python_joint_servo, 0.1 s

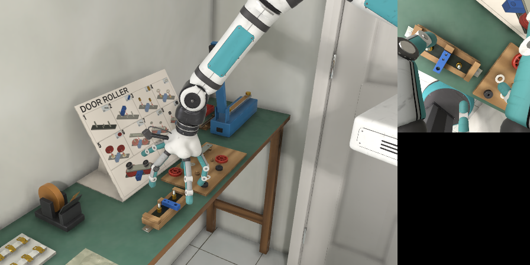R joints -38 52 92 0 23 134, 550 389 81, 17 13 -98, -8 -99 -15, 128, tips 0 -73 147, 113 -36 129, 42 59 147, -42 58 147, -112 -36 129. Torso joints 770. Camera -153 959 665, 65 -61 -44, -68 -73 1
arm.servo_j([-0.671, 0.910, 1.611, -0.004, 0.403, 2.337])
arm.gripper.move(0.128)
arm.move_thumb(0.000, -0.073, 0.147)
arm.move_index(0.113, -0.036, 0.129)
arm.move_middle(0.042, 0.059, 0.147)
arm.move_ring(-0.042, 0.058, 0.147)
arm.move_little(-0.112, -0.036, 0.129)
torso.move(0.770)

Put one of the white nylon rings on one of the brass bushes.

arm.servo_j([-0.657, 0.877, 1.704, 0.019, 0.246, 2.158])
arm.gripper.move(0.113)
arm.move_thumb(0.000, -0.067, 0.147)
arm.move_index(0.112, -0.037, 0.130)
arm.move_middle(0.036, 0.051, 0.147)
arm.move_ring(-0.035, 0.049, 0.147)
arm.move_little(-0.112, -0.036, 0.130)
